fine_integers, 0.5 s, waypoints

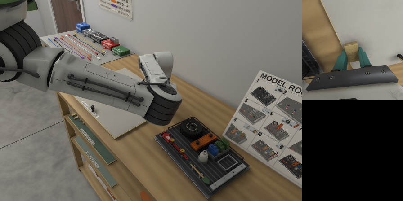R 838 10 34, -1 0 -100, 15 99 0, 35. Base. Camera 269 -532 649, 55 58 -60, 74 -67 3
83825,1015,3435,-2377,-31275,-10,3543,0,0,0

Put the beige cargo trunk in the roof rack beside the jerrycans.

83527,-1611,10197,-2376,-31290,-25,2953,3,0,2
